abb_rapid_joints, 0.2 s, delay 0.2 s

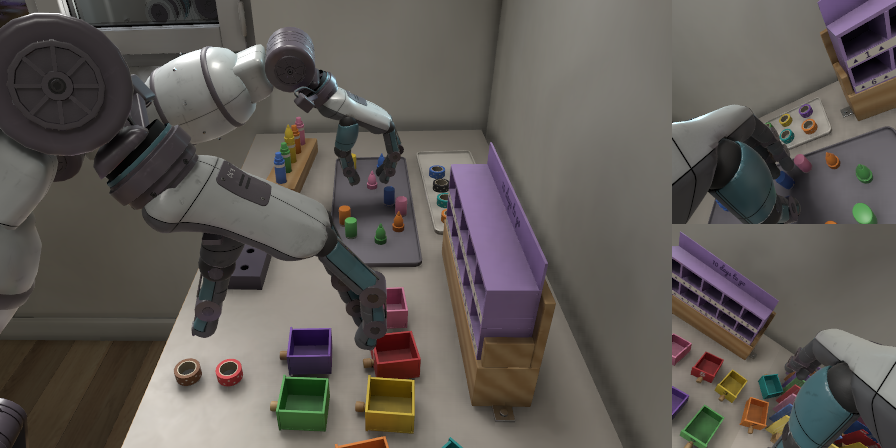R joints 36 23 -25 110 17 -93 30, 684 -154 229, 0 0 -100, 100 0 0, 119, tips 21 -14 152, 30 130 154, 6 130 155. L joints 30 16 0 86 6 -72 12, 772 374 93, 3 2 -100, -97 -24 -4, 33, tips 21 -31 154, 34 -85 155, 9 -85 155. Torso joints 569. Base. Camera 752 -498 554, -4 83 -55, 100 2 -4
T_ROB_R: MoveAbsJ [36.1,23.5,-25.1,110.2,17.5,-92.7,30.2], vmax, fine, tool0;
T_ROB_R: g_MoveTo 119.0;
T_ROB_R: Set_thumb [21.3,-13.5,151.9];
T_ROB_R: Set_index [30.0,129.6,153.6];
T_ROB_R: Set_middle [5.7,130.2,154.5];
T_ROB_L: MoveAbsJ [30.3,15.9,0.0,86.1,6.3,-71.8,12.5], vmax, fine, tool0;
T_ROB_L: g_MoveTo 33.3;
T_ROB_L: Set_thumb [20.9,-31.3,153.6];
T_ROB_L: Set_index [33.7,-84.8,154.8];
T_ROB_L: Set_middle [9.2,-85.3,154.6];
Set_torso [568.8];
Set_base [0.0,0.0,0.0];

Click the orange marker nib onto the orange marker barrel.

T_ROB_R: MoveAbsJ [36.1,23.5,-25.1,110.3,17.5,-92.7,30.2], vmax, fine, tool0;
T_ROB_L: MoveAbsJ [35.7,11.9,-3.2,79.0,1.9,-69.3,15.7], vmax, fine, tool0;
T_ROB_L: g_MoveTo 33.1;
T_ROB_L: Set_thumb [21.0,-31.2,153.7];
T_ROB_L: Set_index [33.7,-84.7,155.0];
T_ROB_L: Set_middle [9.4,-85.4,154.6];
Set_base [0.0,0.1,0.0];
